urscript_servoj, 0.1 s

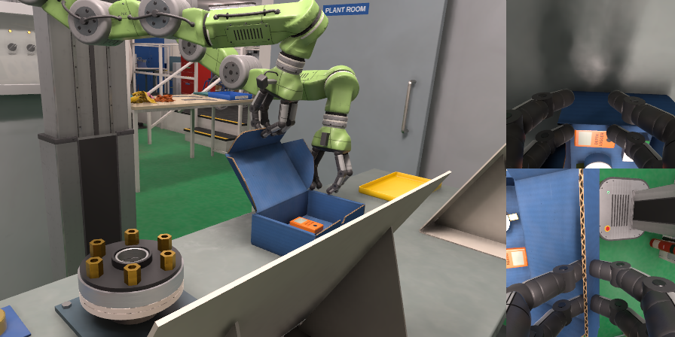R joints -24 59 25 11 127 149 -35, 566 57 1103, -32 -1 -95, -95 -1 32, 0, tips 19 -7 144, 18 5 143, -18 5 143, -18 -8 145. L joints 2 45 9 41 150 116 -38, 663 184 963, 1 -15 -99, 100 3 1, 30, tips 18 23 146, 18 -23 147, -18 -23 146, -18 24 147. Torso joints 827. Base. Camera 1106 -683 1269, -59 76 -27, 78 62 5
servoj([-0.4244, 1.0281, 0.4448, 0.1997, 2.2231, 2.5922, -0.6120]) # right
rq_move(255) # right
set_thumb([0.019, -0.007, 0.144]) # right
set_index([0.018, 0.005, 0.143]) # right
set_middle([-0.018, 0.005, 0.143]) # right
set_ring([-0.018, -0.008, 0.145]) # right
servoj([0.0408, 0.7798, 0.1557, 0.7131, 2.6225, 2.0165, -0.6701]) # left
rq_move(195) # left
set_thumb([0.018, 0.023, 0.146]) # left
set_index([0.018, -0.023, 0.147]) # left
set_middle([-0.018, -0.023, 0.146]) # left
set_ring([-0.018, 0.024, 0.147]) # left
set_torso([0.827])
set_base([0.000, 0.000, 0.0000])

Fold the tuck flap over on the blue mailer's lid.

servoj([-0.4232, 1.0690, 0.3400, 0.2454, 2.2563, 2.5459, -0.5809]) # right
set_thumb([0.019, 0.004, 0.138]) # right
set_index([0.018, -0.010, 0.136]) # right
set_middle([-0.018, -0.010, 0.136]) # right
set_ring([-0.018, 0.011, 0.134]) # right
servoj([0.0326, 0.7847, 0.1277, 0.6951, 2.6290, 1.9759, -0.6451]) # left
set_thumb([0.018, 0.022, 0.146]) # left
set_middle([-0.018, -0.047, 0.150]) # left
set_ring([-0.018, 0.029, 0.149]) # left
set_torso([0.826])
set_base([0.000, 0.000, 0.0002])
